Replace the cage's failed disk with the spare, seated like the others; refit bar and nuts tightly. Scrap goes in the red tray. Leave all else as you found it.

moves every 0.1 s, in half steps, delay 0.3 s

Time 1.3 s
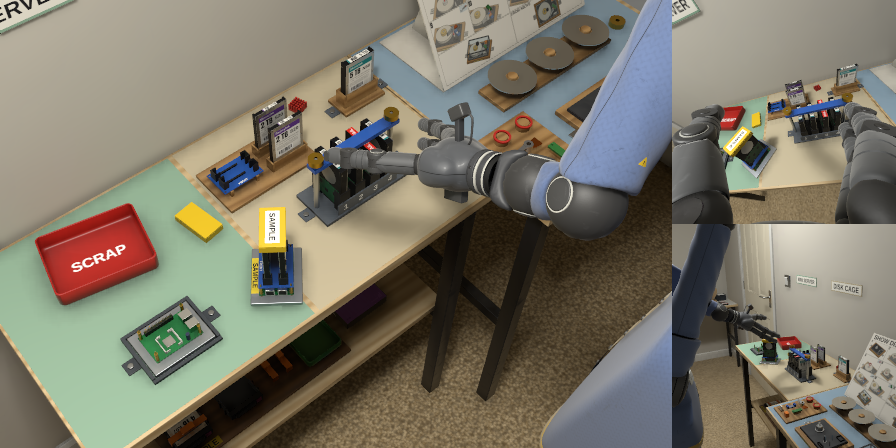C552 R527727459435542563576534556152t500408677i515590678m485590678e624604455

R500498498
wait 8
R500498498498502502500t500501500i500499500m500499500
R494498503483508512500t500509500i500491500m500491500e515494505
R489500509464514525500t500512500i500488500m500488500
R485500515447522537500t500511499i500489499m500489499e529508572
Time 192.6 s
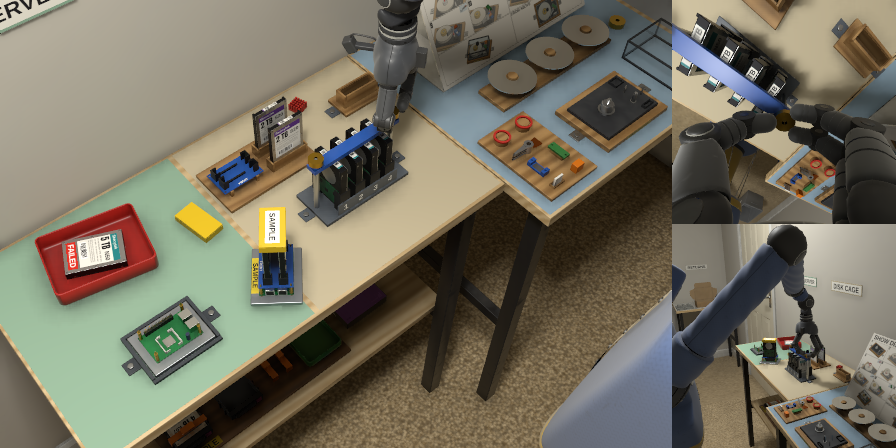C552 R532759508500600500544500590014t500480659i515516660m485516660e638632515

R500500498500602500500
R498500498500602500500e497532528
R500500498500598500500
R500500498500592500500e498520516
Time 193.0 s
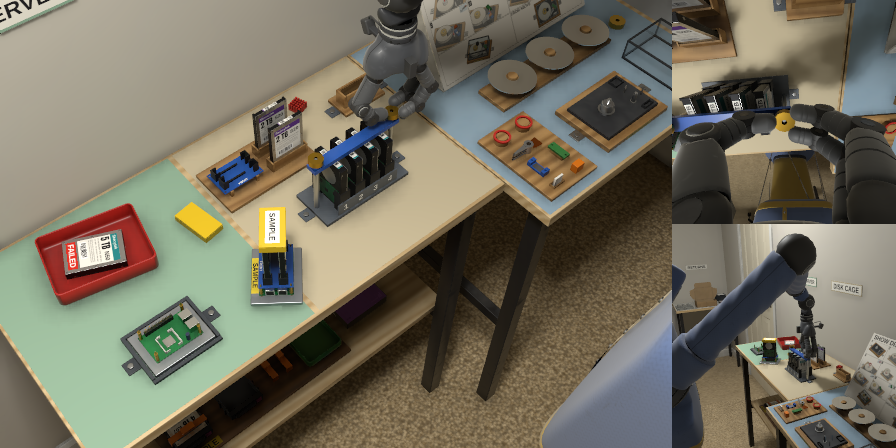C552 R532759508500600500593500536014t500479659i515516660m485516660e638638522

R500500498500592500500e497514512
R500500498502594500500t500510495i500490494
R500500500502600500500
R500500500500602502500e500532524
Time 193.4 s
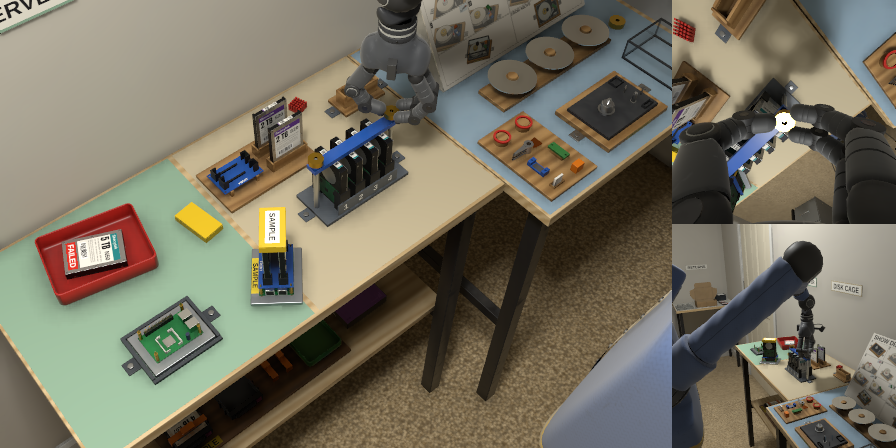C552 R532759508500600499594500467014t500479659i515516660m485516660e638642525

R500500500500602502500
R500500500500602500500m500490495
R500500500500602500500e496528518
R502500498502602500500
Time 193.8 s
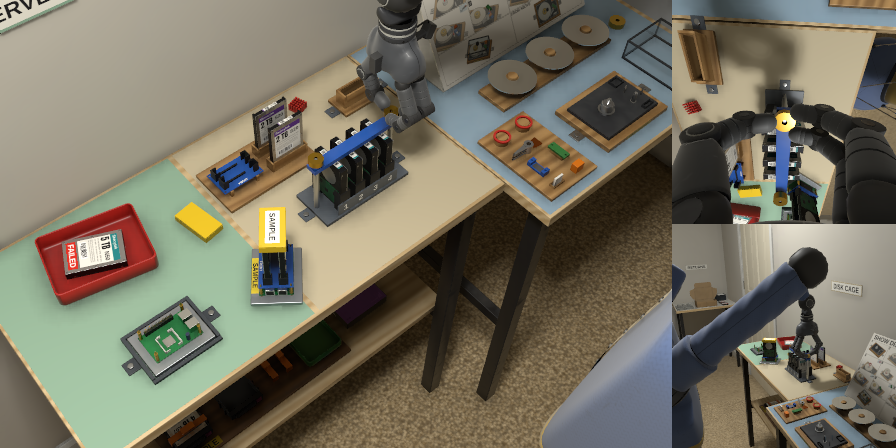C552 R532759508500600500548500412014t500480659i515516660m485517660e638648530

R502500498502602500500
R502500498500602500500t500510495i500489494e498528518
R502500498500600500500
R502500498502598500500
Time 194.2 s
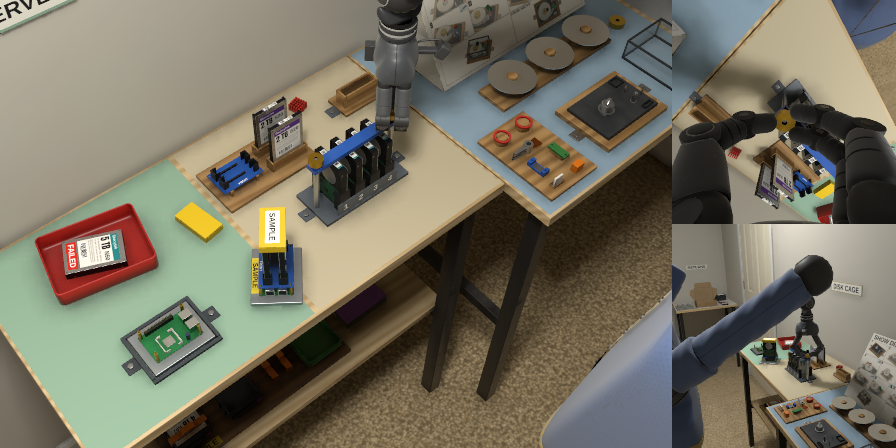C552 R533759508500600500476500403014t500480658i515516660m485517660e638653533

R502500498502596500500e497516510
R502500498500590500500e500504502
R502500498500590500500e500502500
R502500498500590500500e499488492
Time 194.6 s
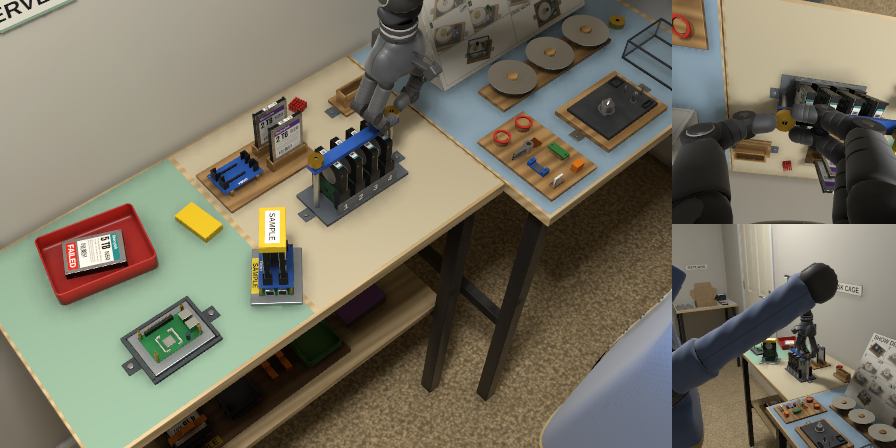C552 R533759508500600500418500443014t500480658i515517660m485517660e637657536

R502500498500590500500t500508497i500491495m500492496e497490494
R502500496502592500500t500503499i500496498m500497499
R502500496500596500500t500499500i500501500m500501500e495524513
R500502498500550500500t500498500i500502500m500502500e499488492
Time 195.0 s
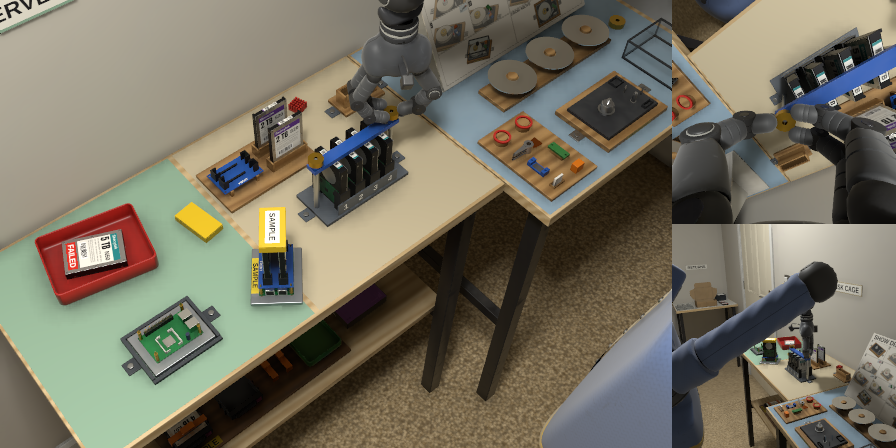C552 R533759508500600500400500505014t500480658i515517660m485517660e638655535

R500500498500474500500t500497500i500503500m500503500e502460474
R500496496500422500500t500496500i500504500m500504500
R500496498500402500500e502474482
R500498500500398500500t500499500m500502500
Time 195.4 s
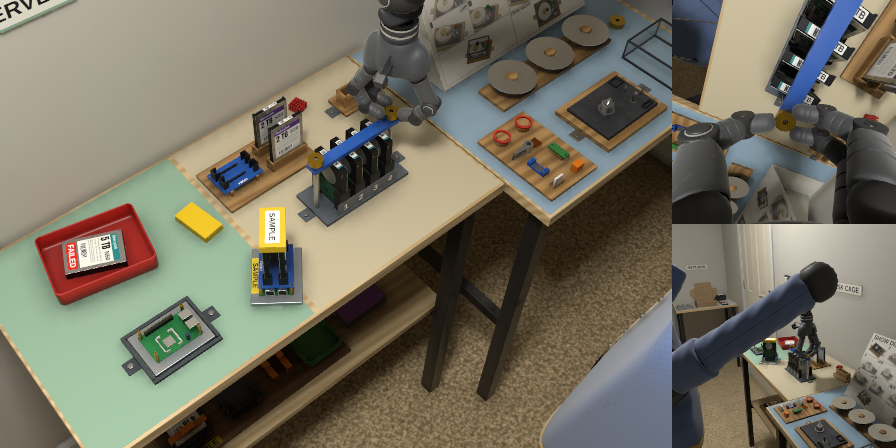C552 R533759508500600500406500535019t500478659i515519660m485519660e638653534

R500496498500398500500i500501500m500502500e500474482
R500498498500398500500i500501500
R498496498502398500500e498474478
R498498498502398500500
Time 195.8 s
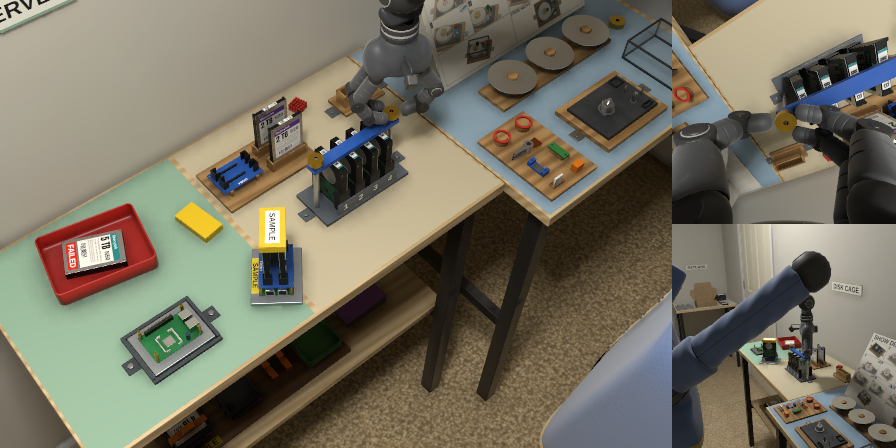C552 R533759508500600500407500463024t500475659i515522660m485522660e639647530

R498496498500402500500
R500498498500408498500
R500498498500408500500
R498498496500406500500
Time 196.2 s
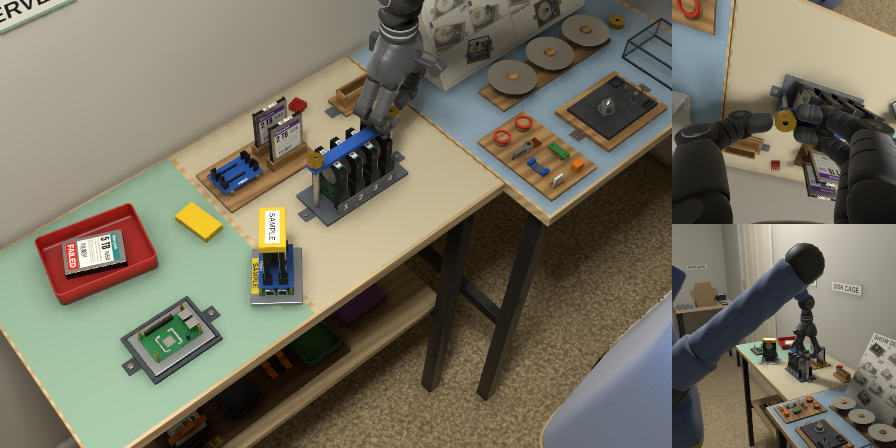C552 R533759508500600500456500410025t500475659i515523660m485523660e639642525

R498498498500400500500
R498498498502398500500e494476474
R498496496502400500500
R499496494500398500500e495472470
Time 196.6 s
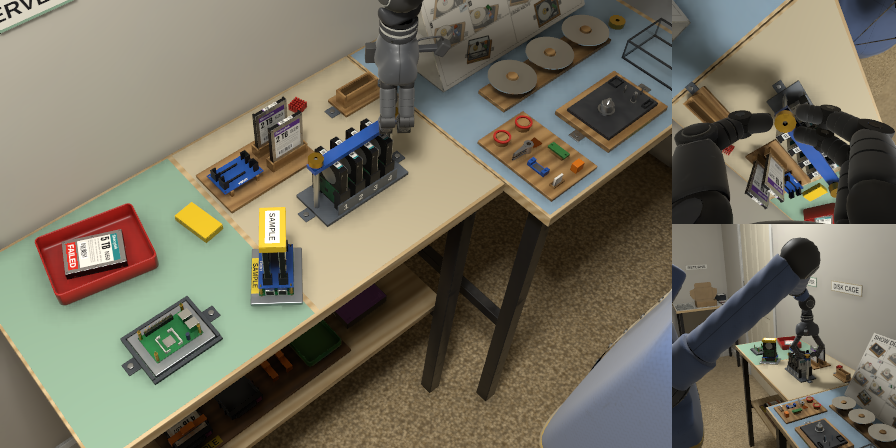C552 R533759508500600499525499403025t500475659i515523660m485523660e638638522

R500498496500396500500
R500498498500398500500
R498498496500400500500e493474469
R498496496500398500500
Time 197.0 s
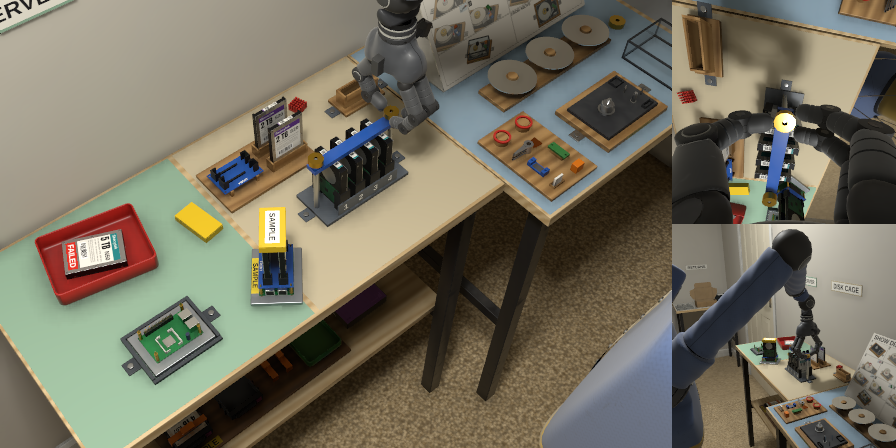C552 R532759508500600500584500446025t500475659i515523660m485523660e638631515

R500496496500396500500
R500498496500392500500e493474465
R500498498500392500500
R500496496500394500500
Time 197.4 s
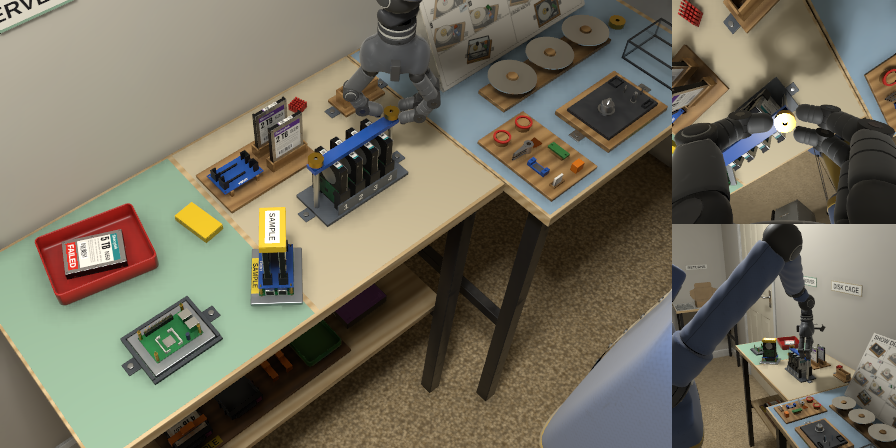C552 R532759508500600500598500517025t500475659i515523660m485523660e636626508

R502496496500396500500e490476459
R502498496500392500500
R502498496500392500500
R502498498500394500500t500504500i500497500m500497500
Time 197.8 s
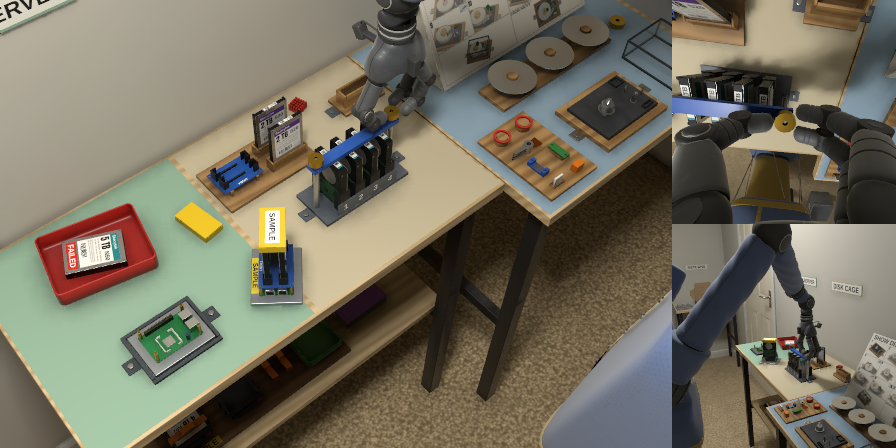C552 R532759508500600500558500582025t500475659i515523660m485523660e634620499

R502496500500394500500t500505500i500495500m500495500e484478455
R502498498500396500500t500505500i500495500m500495500
R500496498500430500500t500499500i500499500m500499500
R500498500500470500500t500504497i500497498m500497498
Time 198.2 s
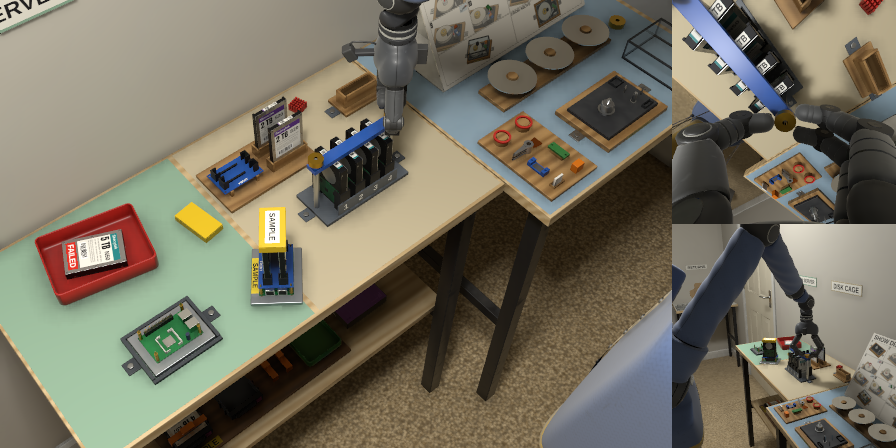C552 R533759508500600500482501598020t500478659i515521660m485521660e632614489

Rt500514491i500489494m500490494
Rt500523485i500482490m500482490
R500496498502504502500t500523485i500481489
R498496498500536502500t500524485i500480489m500482490e507516533
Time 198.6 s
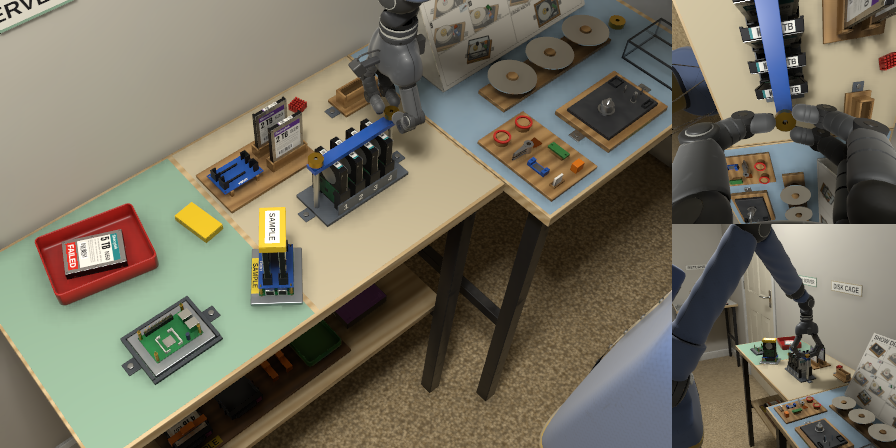C552 R533759508500600500452501588015t500480658i515518659m485517658e631613484

R498496498500576500500t500522486i500481490m500482491
R498498498498600500500t500520487i500482490m500483491
R498498498500608500500t500518489i500484491m500485492
R498498498500608500500t500516491i500486493m500488494
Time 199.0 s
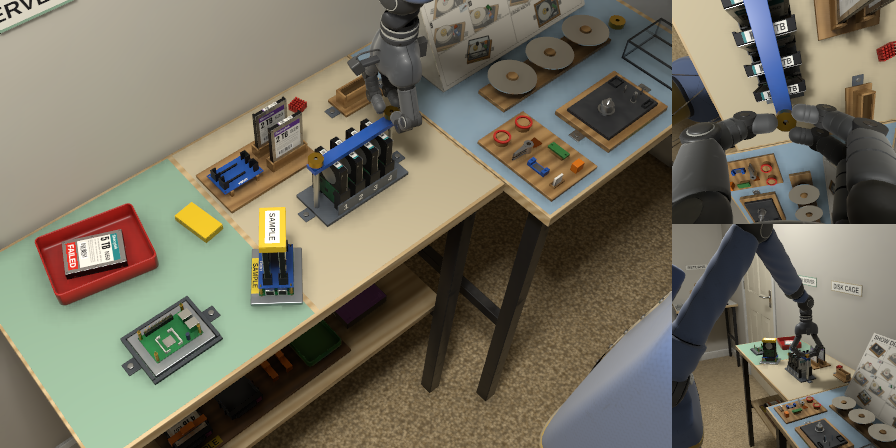C552 R533759507500600500475500597014t500481658i515518660m485517659e632614489

R498498498500608500500t500514492i500487493m500489494
R498498498498608502500t500513493i500488494m500490495e509534551
R498498500500606502500t500512493i500489494
R498498500500606500500t500511494m500491496
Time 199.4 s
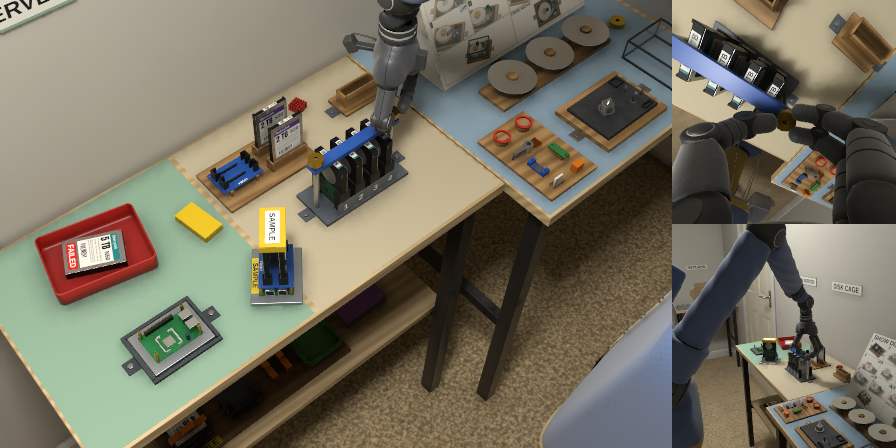C552 R532759507500600500550499587014t500481658i515518660m485517659e635620499

R498498500500606500500i500490495e504534546
R500500500500608502500
R500500500500606502500e506534542
R500500500500606500500t500510495i500491495m500492496
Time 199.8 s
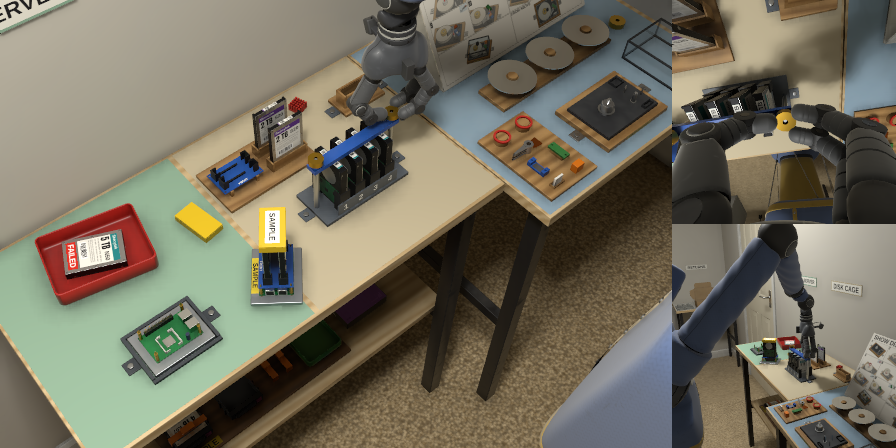C552 R532759508500600500596500527014t500481658i515518660m485517659e636626508

R500500500500606500500
R502500500500606502500e506536540
R502500498500608502500
R502500498500606500500e501534532
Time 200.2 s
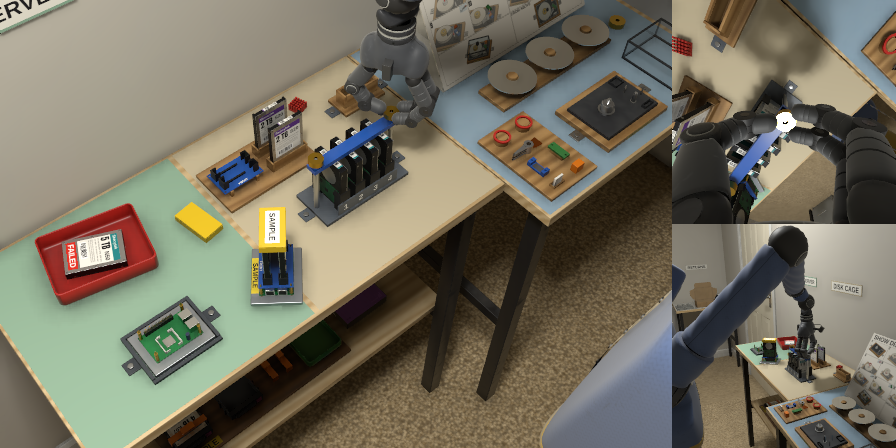C552 R532759508501600500588500453014t500481658i515518660m485517660e637633516

R502500498500602500500
R502498498500602500500i500490494m500491495e501532528
R502500498500602500500
R502500498500602500500
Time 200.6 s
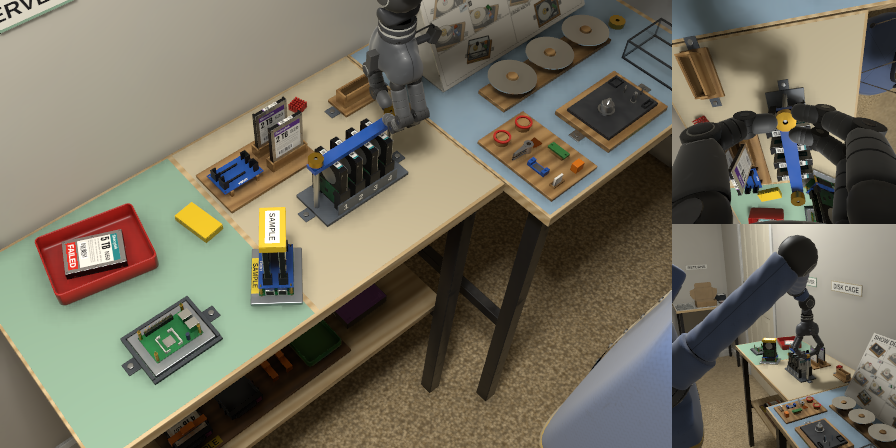C552 R532759508500600500531500405014t500481658i515517660m485517659e638639522

R502498498502600500500e498528524
R502498496502598500500t500512494i500489494m500490495
R502498496502600500500e498526520
R502498496500600500500
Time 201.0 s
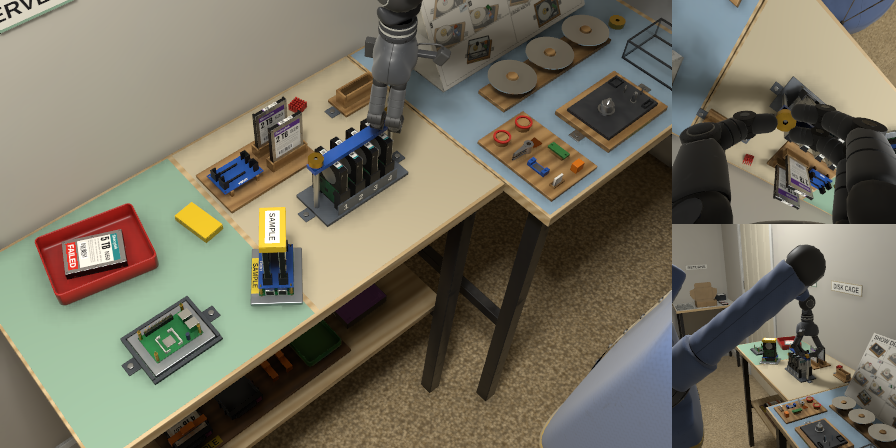C552 R533759508500600499458500409014t500481658i515518660m485517659e638645528

R502498496500600500500m500489494e498528518
R500498496500600500500t500511494
R500498496502600500500t500508496i500491495m500492496e496528516
R500498496500600500500t500503499i500497499m500497499
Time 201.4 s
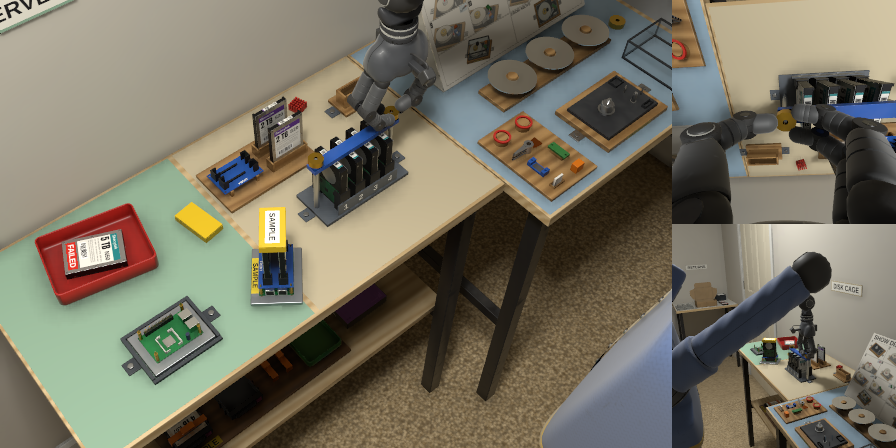C552 R533759508500600500408500460014t500481658i515518660m485517660e638651532

R500498496500596500500t500499500i500501500m500501500e495522513
R500498496500536500500t500498500i500502500m500502500e499478486
R500500496502462500500t500497500i500504500m500504500e501456472
R500496498502416500500t500496500i500504500m500504500
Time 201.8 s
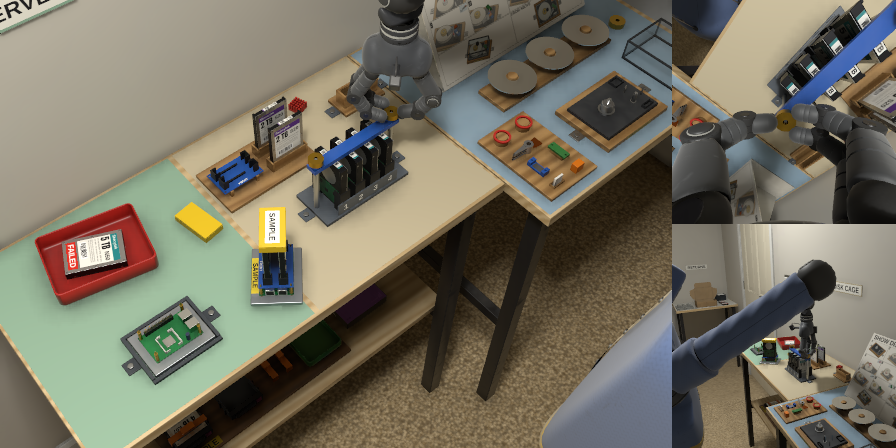C552 R533759508500600500405500531015t500480659i515518660m485517660e638656535

R500498500500402500500m500503500e502476482
R498498500500400500500m500502500
R500496498500398500500e500474480
R500498498500398498500
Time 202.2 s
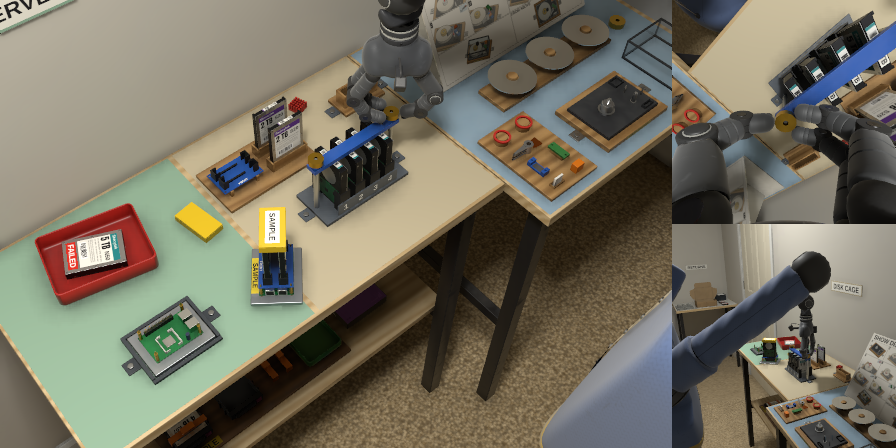C552 R533759508500600500401500486023t500476658i515522660m485522660e638648530

R498496498500404500500
R498498498500408500500e497494494
R500498498500408500500
R500498498500402500500
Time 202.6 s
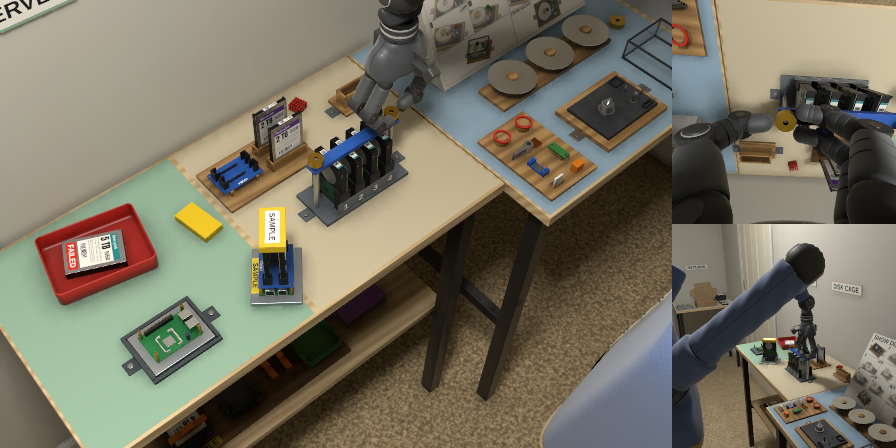C552 R533759508500600500436500423025t500475658i515523660m485523660e638642526

R498496496502400500500e496474474
R498496496502398500500
R498498496500398500500e493472471
R500498498500398500500
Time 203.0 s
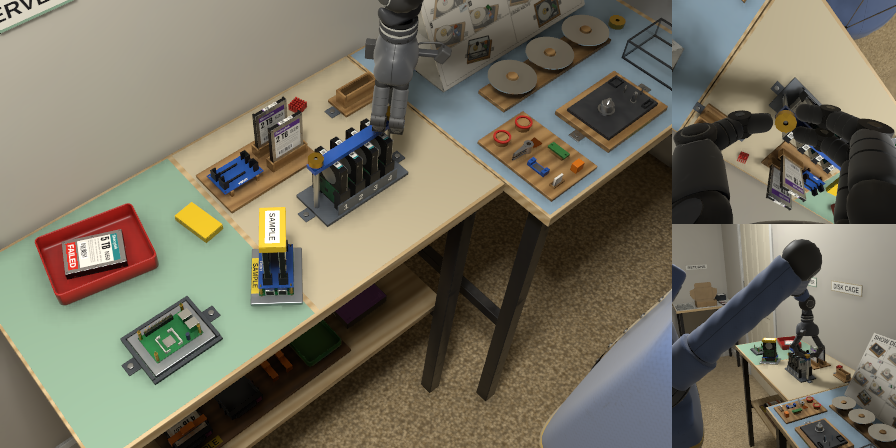C552 R533759508500600500501500400025t500475658i515523660m485523660e638638522

R500498498500400500500
R498496496500398500500e493474469
R498498496502398500500
R500496496502398500500
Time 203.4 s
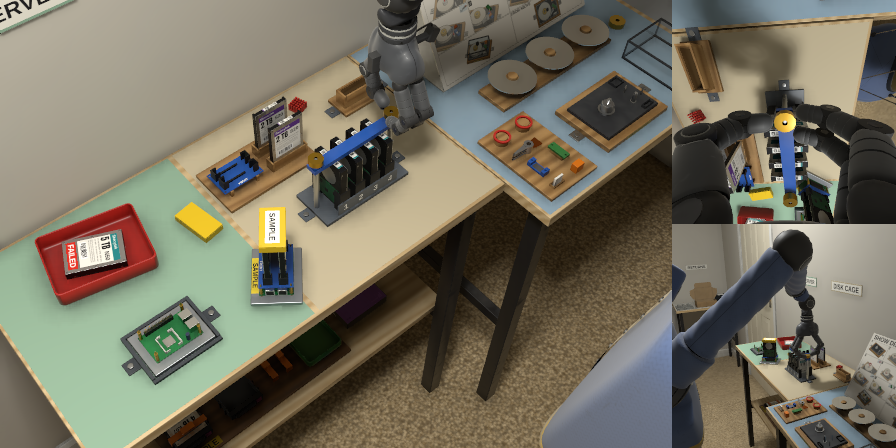C552 R532759508500600500569500427025t500475658i515523660m485523660e638632516

R500496496500394500500e493474465
R500496498500392500500
R500498496500392500500
R500498496500394500500e488474463
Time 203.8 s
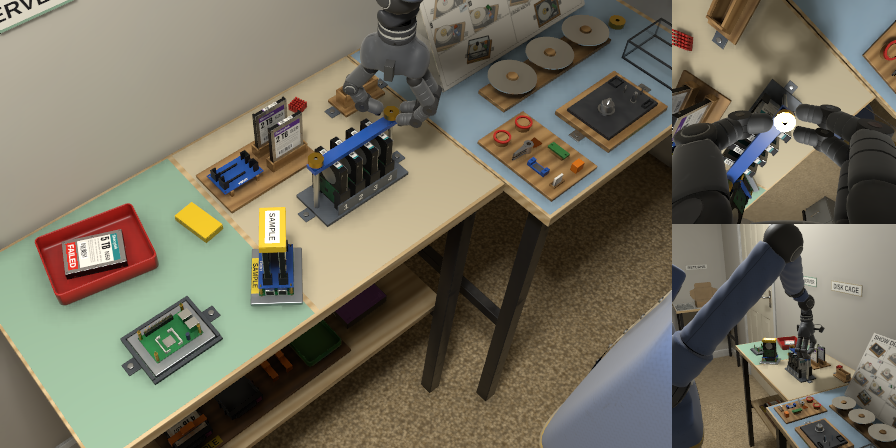C552 R532759508500600500600500495025t500475658i515523660m485523660e636626508

R500498496500394500500
R502496496500396500500
R502498496500394500500e488478457
R502498498500392500500
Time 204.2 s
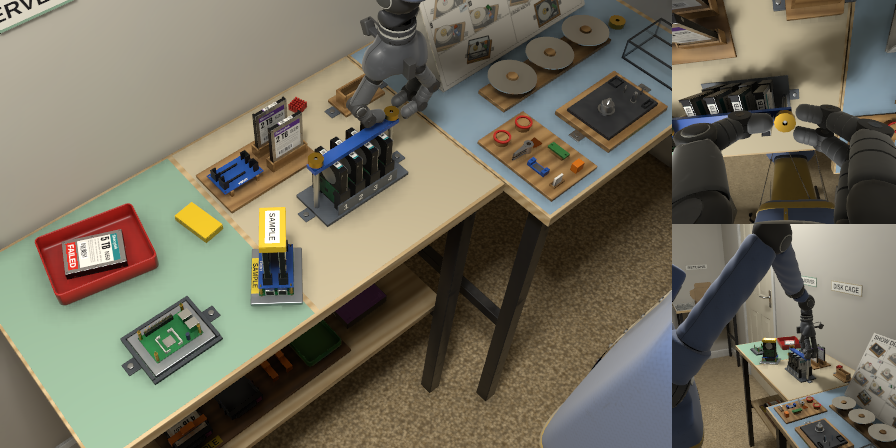C552 R532759508500600500574500567025t500475658i515523660m485523660e634620499

R500496498500394500500
R500496498500394500500t500506500i500495500m500495500
R502498498500394500500e481482452
R502498498500404500500t500505500i500495500m500495500
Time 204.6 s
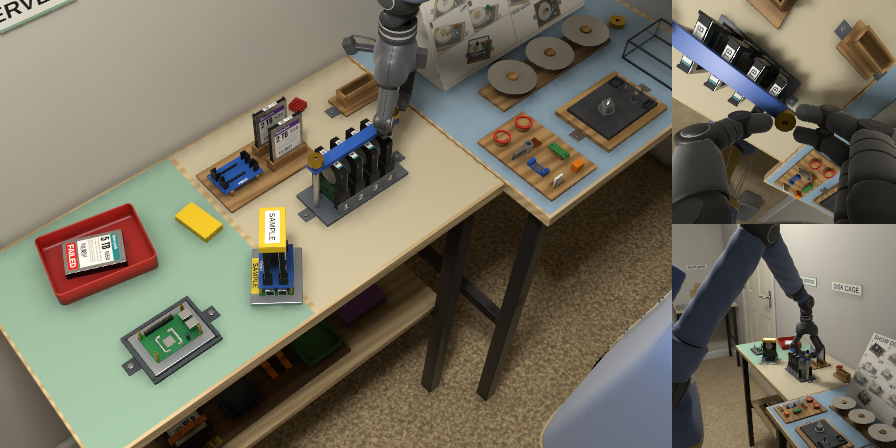C552 R533759507500600500505500600025t500475658i515523660m485523660e632615489

R500496498502442500500t500501499i500498499m500499500
Rt500510494i500492495m500493496
Rt500519487i500485491m500485491
Rt500522485i500482489m500482489
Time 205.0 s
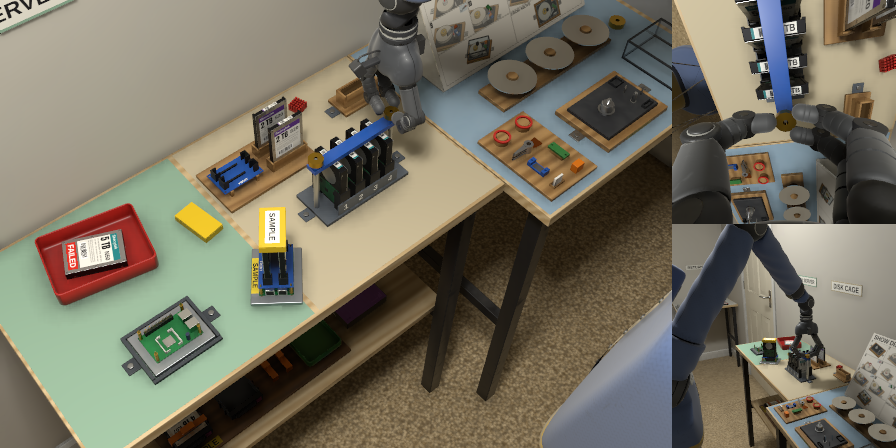C552 R533759507500600500444500583016t500479659i515518660m485518660e629611480

R500498498500510500500t500520487i500484491m500484491e504510524
R498498498500548500500t500521488i500482491m500482491e521530574
R498498498500586502500t500518489i500484492m500484492
R498498500498604502500t500517490i500485492m500485492
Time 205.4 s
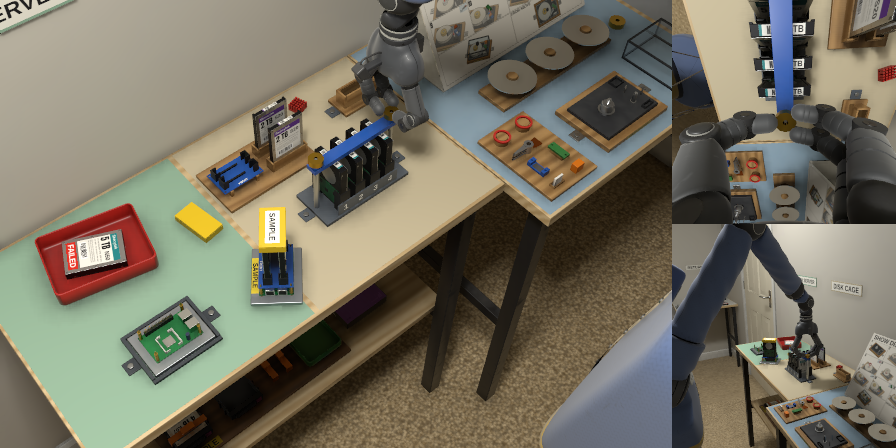C552 R533759507500600500445500583014t500481658i515518659m485518659e629611481

R498500498500610500500t500515491i500487493m500487493
R498500498500608500500t500513492i500489494m500489494
R500500498500608500500t500511494i500490495m500490495
R500500500498608502500i500491495
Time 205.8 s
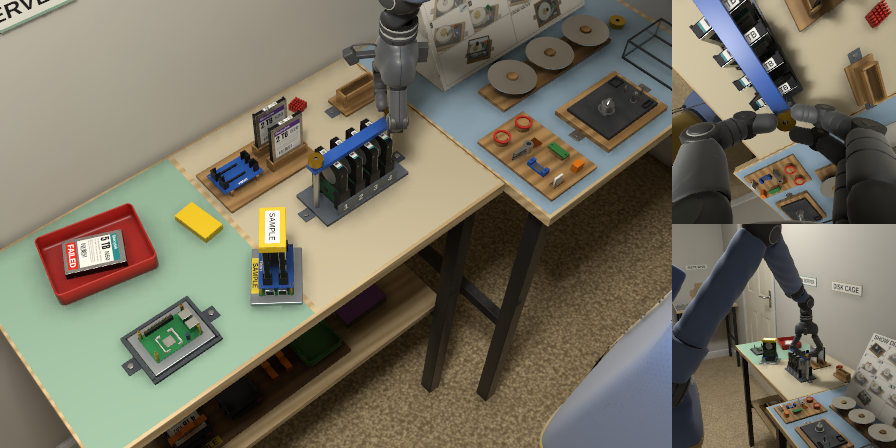C552 R532759507500600500510500600014t500481658i515517660m485518660e634618495

R500500500500608500500t500510495i500491496m500491496e506532546
R500500500500608500500
R500500498500606500500i500492496
R500500498500608500500e504534542
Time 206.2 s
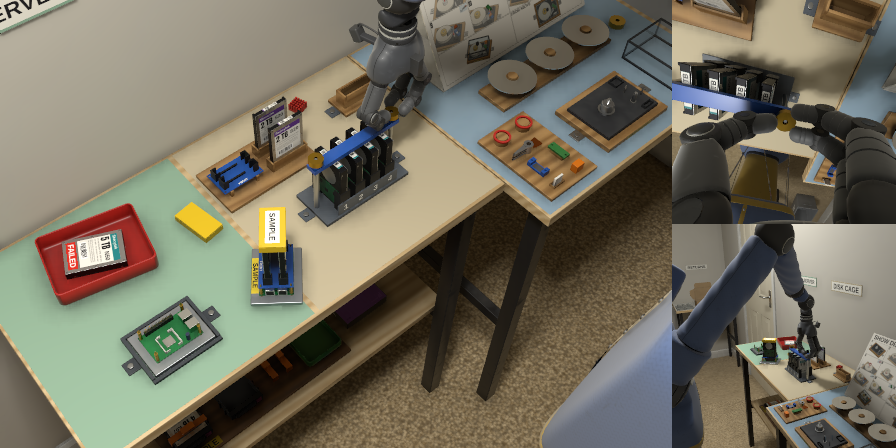C552 R532759508500600500578500563014t500480658i515517660m485517660e636624506

R500500498500608500500
R500500498500604500500t500510495i500493496m500492496e501532536
R502500498500604502500
R502500498500604500500
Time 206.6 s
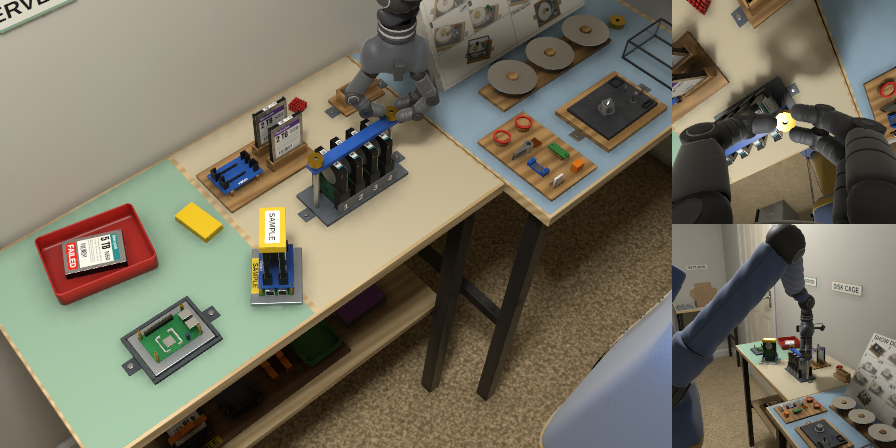C552 R532759508500600500600500491014t500480658i515517660m485517660e637630513

R502500498500600500500e499534532
R500500498500600500500
R502500498500600500500e499532528
R502500498500602500500
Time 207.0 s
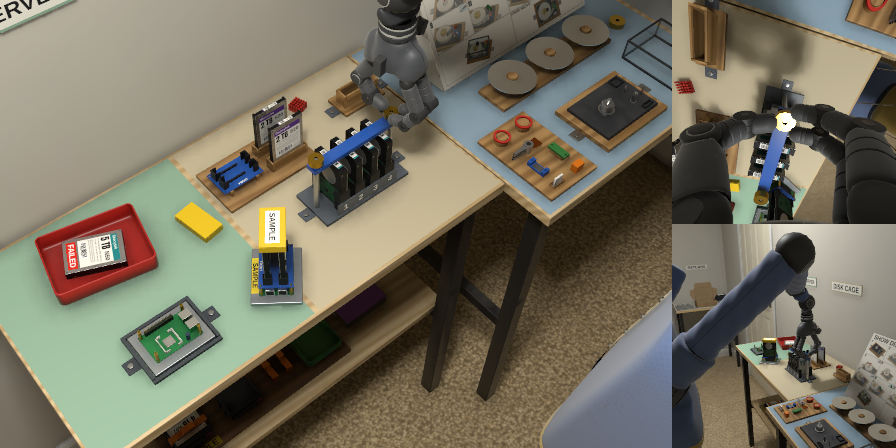C552 R532759508500600500566500425014t500481658i515517660m485518660e638637521

R502500498502602500500e498532526
R502500498502602500500
R502502498500602500500i500492496m500490495e498530522
R502502498500600500500
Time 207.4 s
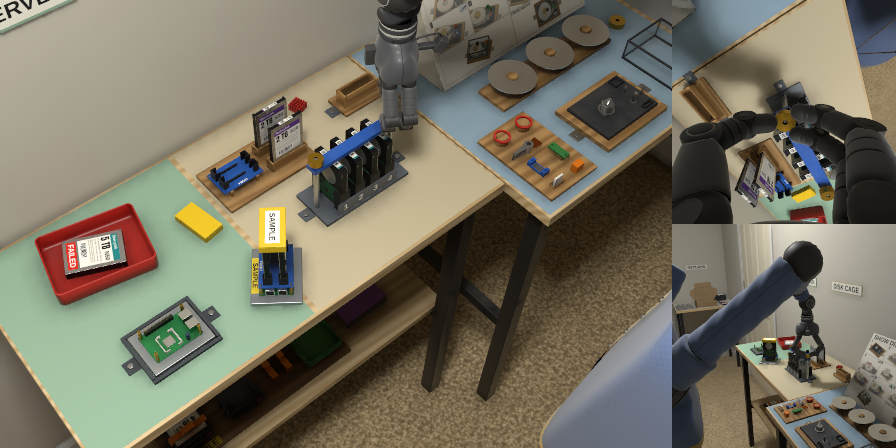C552 R533759508500600500498500400014t500481658i515517660m485518660e638643526

R502500496500602500500t500510495i500491496
R500502496500602500500e496530520
R500502496502602500500
R500500496502600500500t500511494
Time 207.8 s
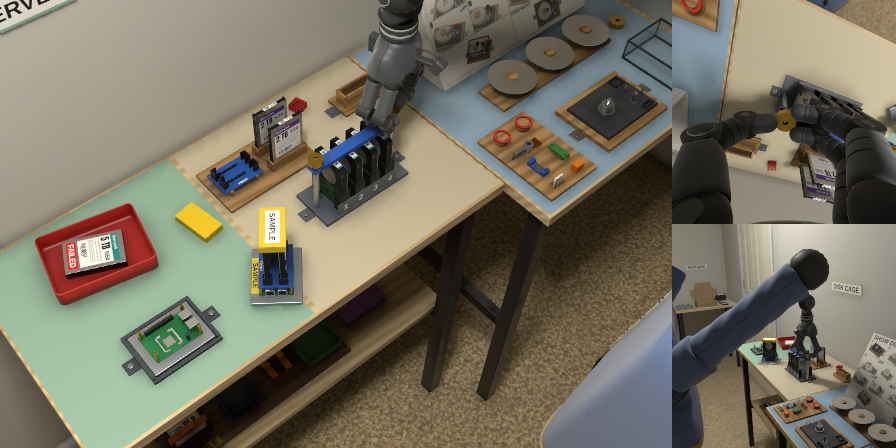C552 R533759508500600499431500428014t500481658i515517660m485518660e638649531

R500502498500600500500t500508496i500494497m500493496e496528518
R500502498500600500500t500502499i500498499m500498499
R500502498500594500500t500499500i500501500m500501500e495520511
R500500498500532500500t500497500i500502500m500502500e501480486
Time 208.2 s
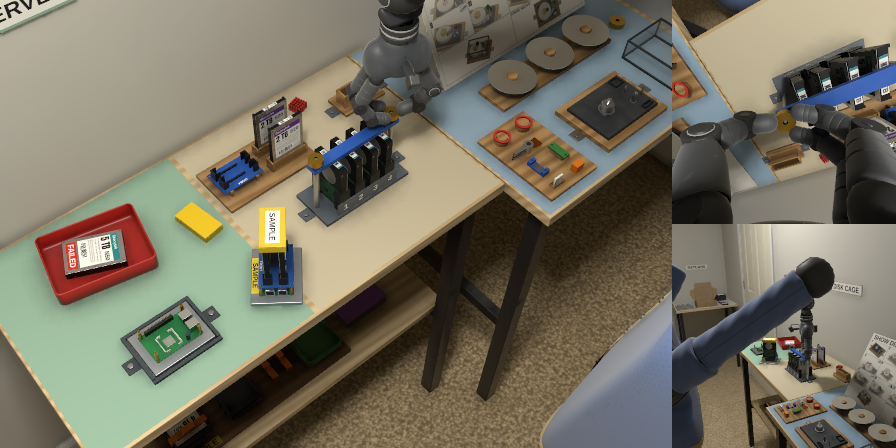C552 R533759508500600500400500493014t500481658i515517660m485518660e638654534

R500500498500456500500t500496500i500504500m500504500e501458472
R500496498502412500500i500504500m500504500
R500498498500400500500t500498500m500503500e500476482
R500498500500398500500i500502500
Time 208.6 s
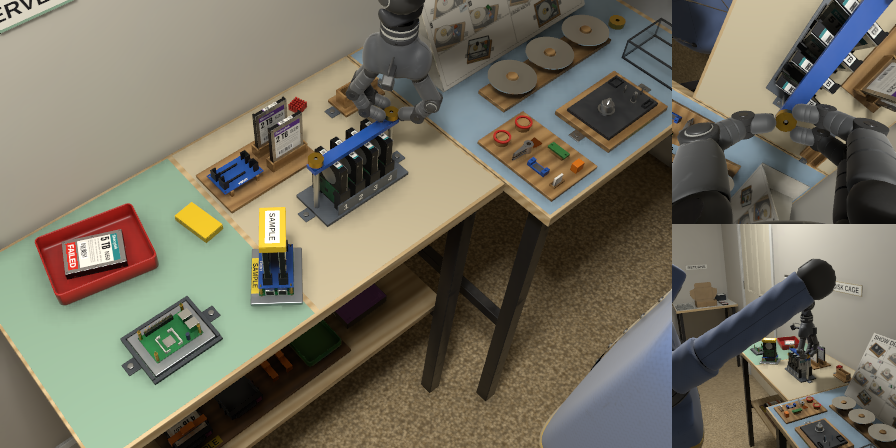C552 R533760508500600500401500517019t500478658i515520660m485520660e638651532

R500496500500398500500e498476482
R498496498500400500500
R498498496500404500500e496476478
R500498498502408500500e497488486
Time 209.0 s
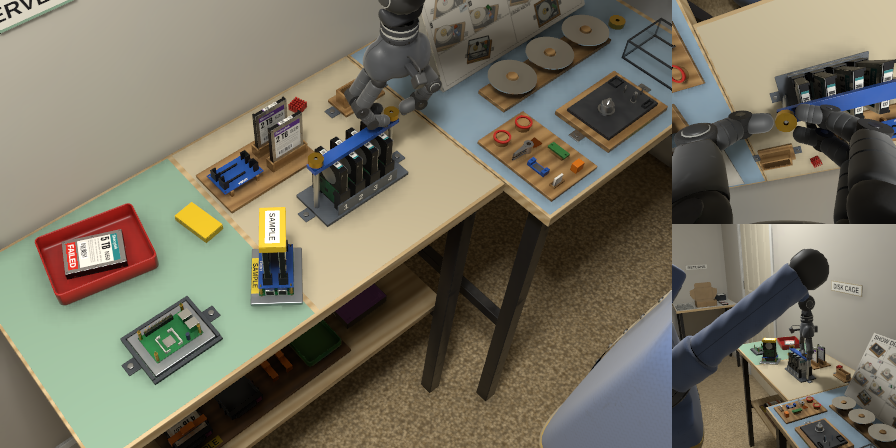C552 R533760508500600500416500446024t500476658i515523660m485523660e639646528

R500496496502406500500
R500498498500402500500
R498498498500400500500
R498496496500400500500e494474474
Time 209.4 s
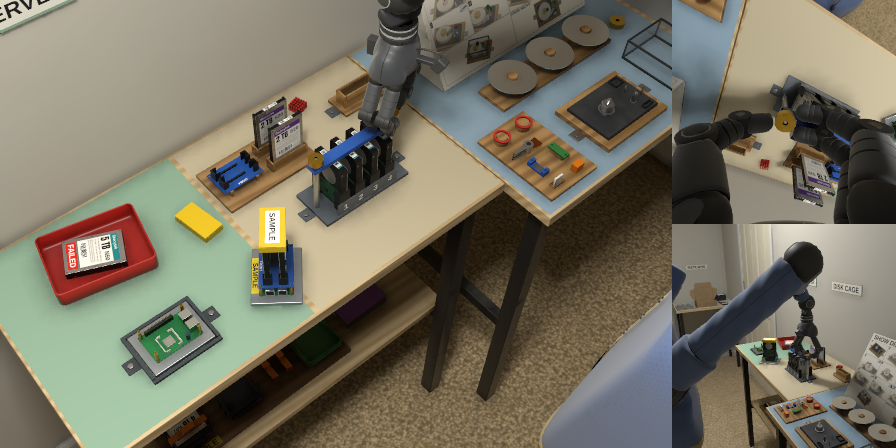C552 R533760508500600500470500405024t500476658i515523660m485523660e638642525

R498498496502398498500
R498496496502398500500
R500498496500398500500e496476474
R500498500500398500500
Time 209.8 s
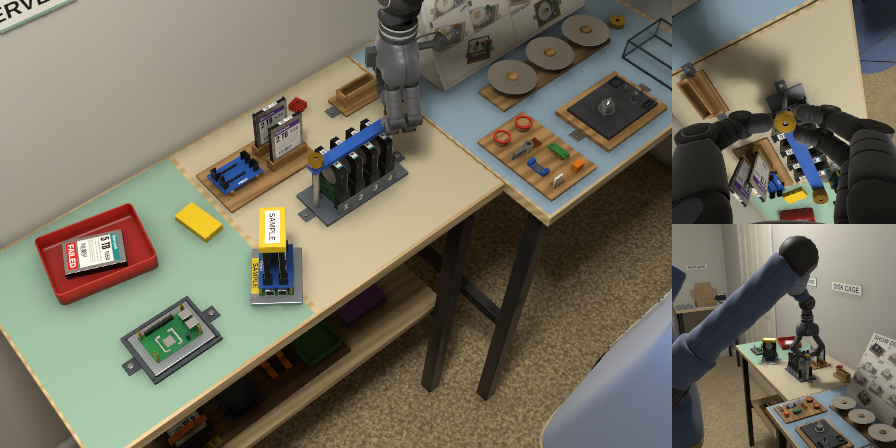C552 R532759508500600500543500410024t500476658i515523660m485523660e638636519

R498498498500400500500e493472469
R498496496500396500500
R499496494500394500500
R500496496500396500500e493474465
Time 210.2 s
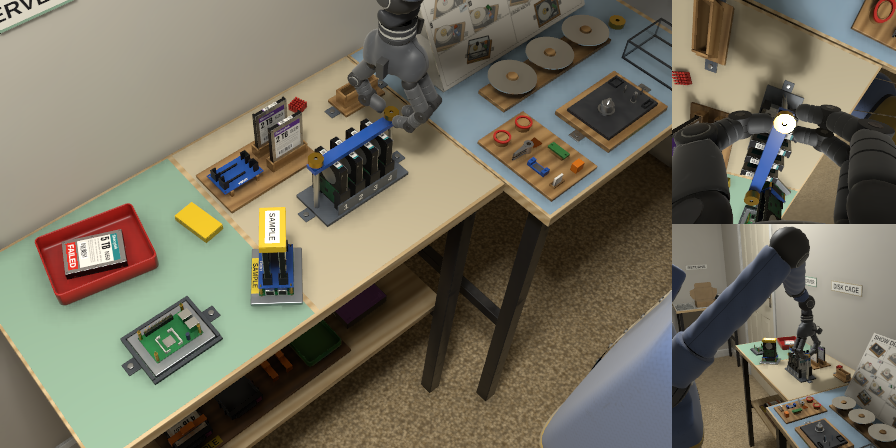C552 R532760508500600500593500462024t500476658i515523660m485523660e637630513

R500498496500396500500
R500496496500394500500
R502498496500392500500e490476459
R502498498500394500500
